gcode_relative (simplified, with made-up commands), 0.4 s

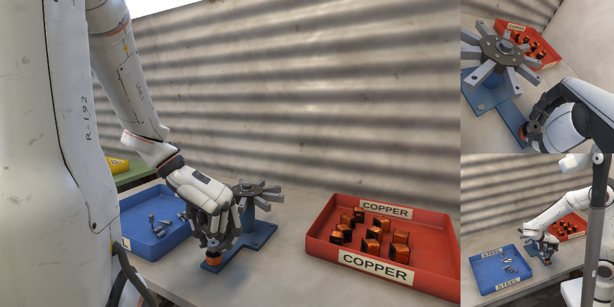R 396 194 67, -1 0 -100, 52 -85 -1, 22, tips 21 45 177, 33 88 178, 9 88 179, -14 57 85, -30 57 77. Base. Camera 33 -207 414, 71 66 -24, 67 -74 -3

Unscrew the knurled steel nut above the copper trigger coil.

G91 G1 X-0.9 Y-0.5 Z1.5 A-0.5 B-0.1 C29.5 S7.3
M100 (ring) -0.3 0.5 -2.8
M100 (little) -0.8 1.5 -3.8
